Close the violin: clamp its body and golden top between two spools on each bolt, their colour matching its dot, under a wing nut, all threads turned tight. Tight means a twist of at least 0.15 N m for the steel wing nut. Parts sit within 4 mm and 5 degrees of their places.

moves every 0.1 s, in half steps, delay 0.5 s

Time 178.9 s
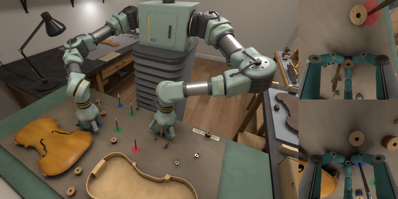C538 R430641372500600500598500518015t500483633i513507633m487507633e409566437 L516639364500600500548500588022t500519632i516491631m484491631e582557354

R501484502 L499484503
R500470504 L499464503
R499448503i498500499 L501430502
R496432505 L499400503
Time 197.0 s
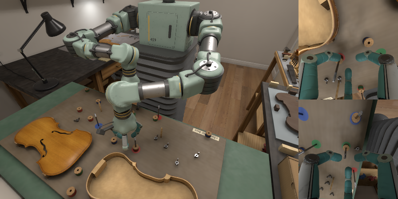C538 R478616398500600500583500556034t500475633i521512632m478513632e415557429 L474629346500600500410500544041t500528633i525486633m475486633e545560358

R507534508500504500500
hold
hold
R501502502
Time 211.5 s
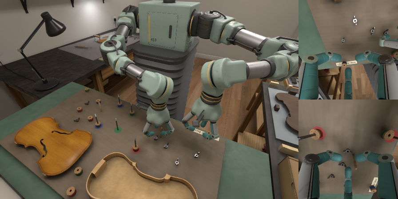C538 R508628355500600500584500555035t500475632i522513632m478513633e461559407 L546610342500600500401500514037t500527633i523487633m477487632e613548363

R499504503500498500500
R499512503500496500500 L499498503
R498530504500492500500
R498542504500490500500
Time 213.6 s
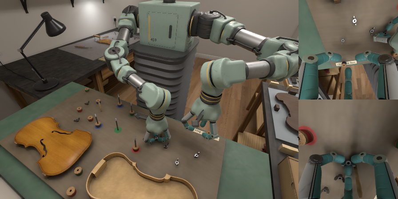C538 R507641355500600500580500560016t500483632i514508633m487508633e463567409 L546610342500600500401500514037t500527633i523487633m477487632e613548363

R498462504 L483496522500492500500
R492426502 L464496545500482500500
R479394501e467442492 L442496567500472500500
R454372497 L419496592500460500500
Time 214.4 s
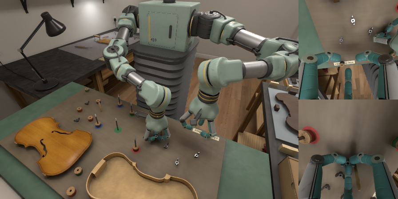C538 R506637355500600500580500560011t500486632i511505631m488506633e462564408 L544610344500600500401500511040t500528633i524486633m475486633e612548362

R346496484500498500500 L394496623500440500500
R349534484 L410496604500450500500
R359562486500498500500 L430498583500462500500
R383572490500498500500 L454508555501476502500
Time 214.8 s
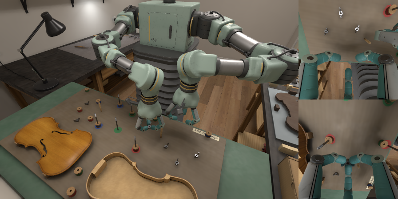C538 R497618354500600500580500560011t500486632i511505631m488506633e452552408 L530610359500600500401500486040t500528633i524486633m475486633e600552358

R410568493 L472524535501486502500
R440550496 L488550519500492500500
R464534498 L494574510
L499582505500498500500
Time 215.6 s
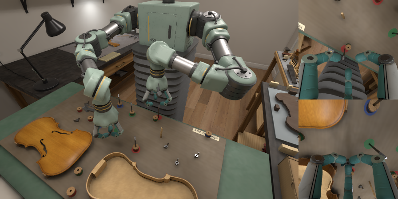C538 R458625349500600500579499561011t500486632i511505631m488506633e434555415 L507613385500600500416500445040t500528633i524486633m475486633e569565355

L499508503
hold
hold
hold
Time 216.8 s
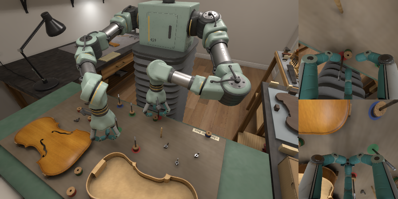C538 R455629349500600500579500561009t500486631i510505631m489506632e434557415 L507630385500600500417500444040t500528633i524486633m475486633e571573358

R500518504498496501500t500501499i498499499m503499498 L499504503t500500499i498501498m502501499
R500508504498492501500t500499500i501500500m499500500 Lt500499498i497502496m504502497
R499500503500496500500t500498500i502501500m498501500 Lt500497497i494504494m506503495
R499496503500502500500t500497500i503502500m497502500 Lt500494497i492505495m508504495
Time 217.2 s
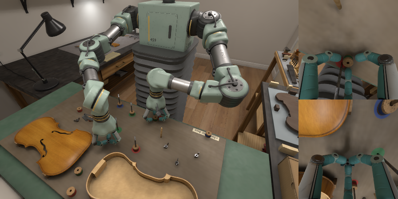C538 R455637349500600500579500561009t500486631i510504631m489506632e436561415 L507638385500600500417500444036t500526633i523487633m477487633e572576359

R500496504500500500500t500495500i503503500m496502500 Lt500494497m507504496
R500494504500496500500i504504500m495503500 L499494503
R500480504500494500500t500489501i511507501m489506500 L499482503t500495498i493504496
R499462505i510507501 L499462503
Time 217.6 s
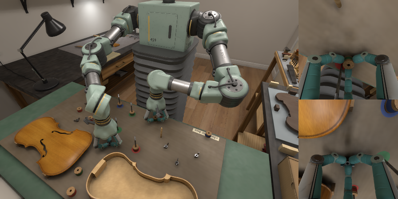C538 R455641349500600500577500563011t500485632i511504631m488507632e438564415 L507640385500600500417500444023t500520632i516491631m483490631e572577359

R494426510500496500500t500493501m493504500 L493430500
R488396519 L481400495
R472374535500494500500 L458378488
R455370554500490500500 L435374480
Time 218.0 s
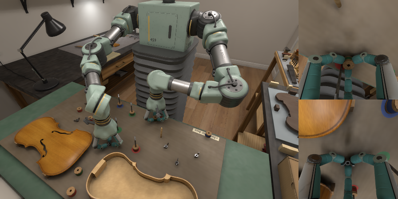C538 R455641349500600500577500564021t500480632i515508631m484509632e438564415 L507640385500600500417500444020t500518631i515491631m484491631e572577359

R435388578500484500500e397438558 L408392470
R419414594500480500500e390454577 L385418463502498499500
R408448608500476500500e387468592 L370448456
R402476613502474499500e394478600 L360472452500498500500
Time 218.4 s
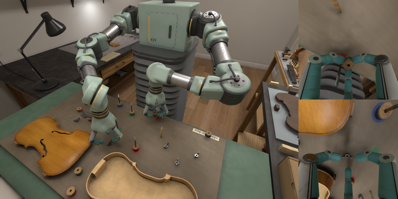C538 R454630350500600500576500565040t500472633i524514632m475514632e434559416 L506629385500600500417500444020t500518631i515491631m484491631e570572357

R406500611502474499500e405492603 L365488452498498501500
R413518605502476499500e421506595 L374494456
R430544586500482500500 L398496465498498501500
R446564566502486499500 L423498471
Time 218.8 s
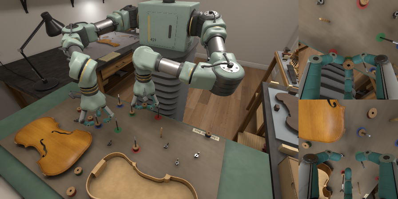C538 R445613361499600500570501571040t500472633i524514632m475514632e418548424 L491613380500600500417500444020t500518631i515491631m484491631e559560355

R466574545 L451498480
R481568527500494500500 L472498488
R492552514 L487498494
R499532505
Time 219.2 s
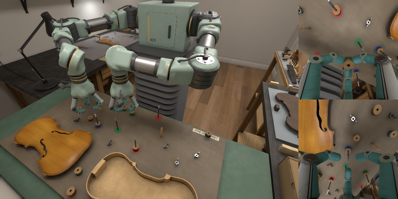C538 R430613378500600499560501580040t500472633i524514632m475514632e402545440 L470611372501600501418501443020t500518631i515491631m484491631e541555358

R500516504
hold
hold
R503498501
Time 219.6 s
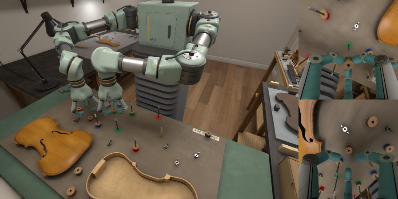C538 R424624385500600500555500583040t500472633i524514632m475514632e397551449 L461611369501600500418501443020t500518631i515491631m484491631e532554361

hold
hold
hold
hold
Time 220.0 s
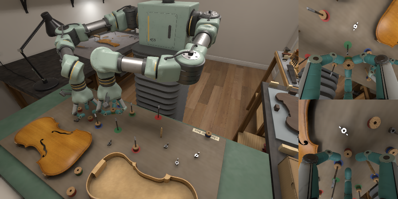C538 R423628386500600500555500583040t500472633i524514632m475514632e397554450 L461611369500600500418500443020t500518631i515491631m484491631e531554362

Lt500495497i492504495m506504497
R506496499 L507498500
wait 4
R503508501 L504502500
R503520501 L504508500t500493496i490506493m509505495
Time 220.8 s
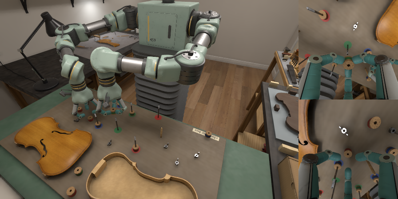C538 R423628386500600500555500583040t500472633i524514632m475514632e397554450 L461611369500600500418500443020t500518631i515491631m484491631e531554362

R503542501 L504522500m510505495
R503556501 L505530501i489507493
R504556502 L505534501t500492496
R504546502 L503532501
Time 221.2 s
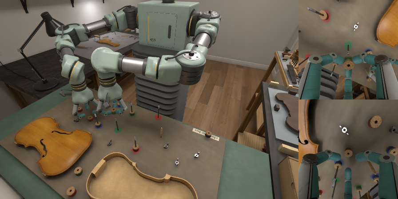C538 R424628385500600500555500583040t500472633i524514632m475514632e397554449 L461612369500600500418500443020t500518631i515491631m484491631e532554361

R504528502 L503524501
L503514501
hold
hold
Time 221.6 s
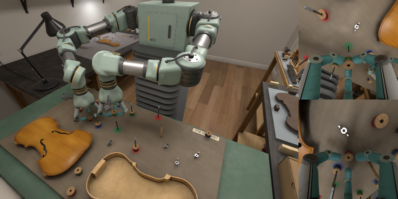C538 R424635385500600500555500583040t500472633i524514632m475514632e398557449 L462615369500600500418500443020t500518631i515491631m484491631e532556362

hold
hold
Rt500506500i497498501m503498501 L503506501
Rt500513500i490494501m510494501 L503514501t500494496i490506493m508505495
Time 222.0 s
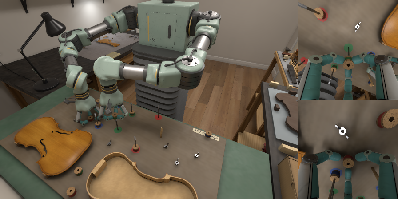C538 R424640385500600500555500583040t500472633i524514632m475514632e399561449 L462619369500600500418500443020t500518631i515491631m484491632e532558362

Ri490494500m510494500 L503530501
Rt500500499i498499499m502499499 L503546501t500494497i491505494m508504496
Rt500501498i497498497m504498497 L504562502i492505494m507504496e499548514
Rt500503496i494497494m506497494 L504572502t500495497e500558519
Rt500506497i492496495m508496495 L505574501e498556520
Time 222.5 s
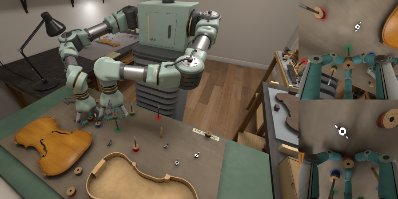C538 R424640385500600500555500583037t500475633i523513633m476513633e399561449 L462620369500600500418500443020t500518631i515491631m484491632e532559362

Rt500506498i492496496m507496496 L503566501m507503496
Rt500505498 L503552501
L503536501t500496498i494504496m505502497
L503520501498496501500t500499499i498501499m502501499
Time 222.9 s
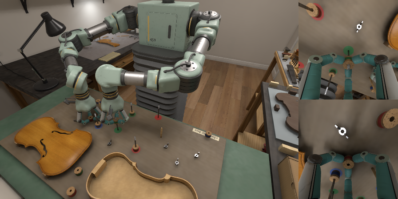C538 R424640385500600500555500583023t500481632i517510632m483510632e399561449 L462628369500600500418500443020t500518631i515491631m484491632e532563363

L503508501498492501500t500501500i501500500m499500500
L503500501500496500500t500502500i502499500m498499500
R503496501 L503496501500502500500t500503500i503498500m497499500
R503488501 L503482501t500504500i504498500m496498500
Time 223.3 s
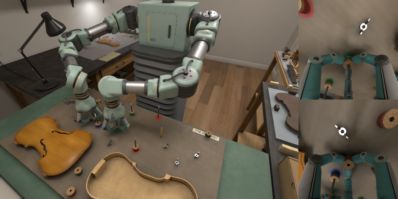C538 R424640385500600500555500583020t500483631i516509631m484509631e399561449 L462638369500600500418500443020t500518631i515491631m484491632e532571366

R501474502 L504464502500504500500t500506500i506497500m495497500
R502450511 L504430502t500505501i505497501
R502426522 L504400502i504498501m497498501
R500410547 L503378501
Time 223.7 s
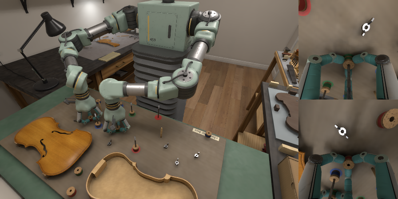C538 R424640385500600500555500583020t500483631i516509631m484509631e399561449 L462640369500600500419500441024t500520632i516490632m482490632e532573367

R499408573 L504372502
R496422604 L503390501
R495442629 L504418502i501500500
R494466647503500501500 L504450502
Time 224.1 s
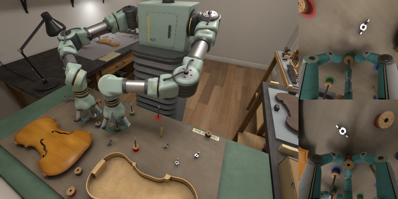C538 R424636386500600500555500583020t500483631i516509631m484509631e398559449 L462634369500600500418500442035t500526632i522487632m477487632e532570366

R495484656
R495504654
R497518644 L503496501
R497532618
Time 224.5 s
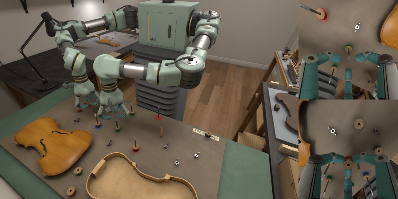C538 R423622397500600499555501583020t500483631i516509631m484509631e393551457 L462616369500600500418500443037t500527633i523487632m477487633e532558362

R498538592
R501536560
R501526537
R502514520
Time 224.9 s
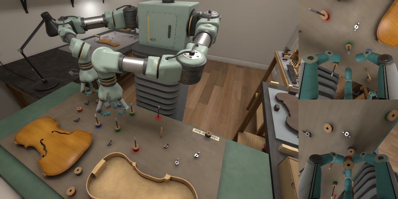C538 R422620421499600500555501583020t500483631i516509631m484509631e386548477 L462611369500600500418500443038t500527633i524487632m477487633e532554361

hold
Rt500505497m507497497
hold
hold
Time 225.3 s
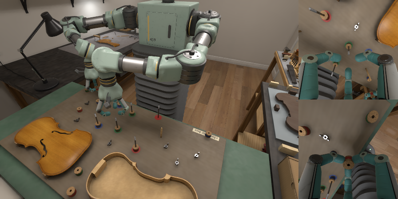C538 R421626435500600500555500583020t500483631i516509631m484509631e384551491 L462611369500600500418500443038t500527633i524487632m477487633e532554361

R503504501
R503510501
R503526501
R503538501
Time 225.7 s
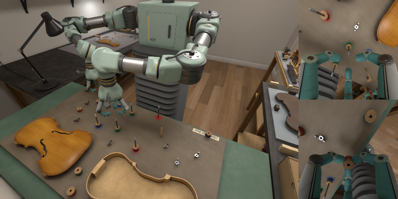C538 R421628436500600500555500583020t500483631i516509631m484509631e384552493 L462612369500600500418500443038t500527633i524487632m477487633e532554361

R503548501
R503550501
R503542501
R503530501t500503498i494496496m505498497
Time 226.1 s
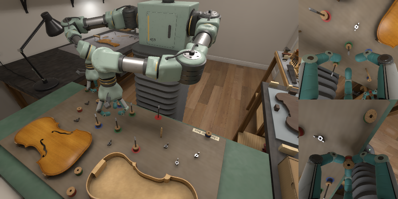C538 R421629437500600500555500583020t500483631i516509631m484509631e384552493 L462612369500600500418500443038t500527633i524487632m477487633e532554361

R503518501500494500500t500501499i498499499m502499499
R503506501500492500500t500499500i501500500m499500500
R503500501500496500500t500498500i502501500m498501500
R503496501500504500500t500499500i500501500m499500500
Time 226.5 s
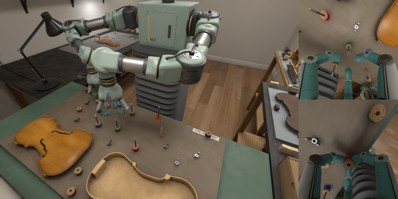C538 R421637436500600500555500583020t500483631i516509631m484509631e385556492 L462612369500600500418500443038t500527633i524487632m477487633e532554361

R503486501t500499500i501501500m499501500
R503474501t500493500i505503500m495503500
R503452501t500492501i507504501m493504501
R503436501t500493501m494503501
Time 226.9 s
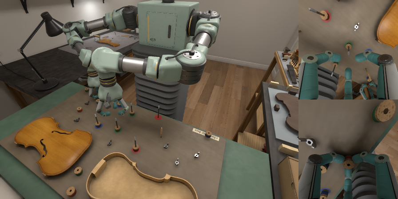C538 R421640436500600500553500585022t500482632i517510632m483510632e385558492 L462612369500600500418500443038t500527633i524487632m477487633e532554361

R503436501
R503448501t500498500m499501500
R503468501
R503482501
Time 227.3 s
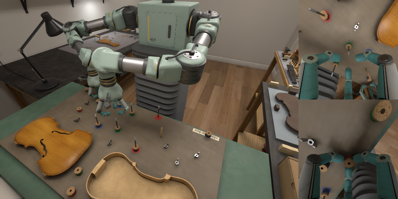C538 R421638436500600501555500584029t500478632i520512632m480511632e385557492 L462612369500600500418500443038t500527633i524487632m477487633e532554361

hold
hold
hold
R504506502
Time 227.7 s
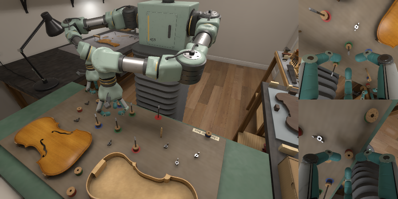C538 R421629436500600500555500584040t500472632i524514633m476514633e384553493 L462612369500600500418500443038t500527633i524487632m477487633e532554361

R505520504
R505542504e501518495
R503556505e504524491
R502556503e504524491
R502546503t500505500i496498500m503498500
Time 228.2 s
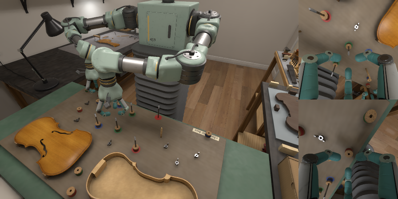C538 R421628436500600500555500584040t500472632i524514633m476514632e384552493 L462612369500600500418500443038t500527633i524487632m477487633e532554361

R504528502t500513500i490494500m510494500
Ri490494500
Rt500500499i498499499m502499499
Rt500500498i496498497m504498497
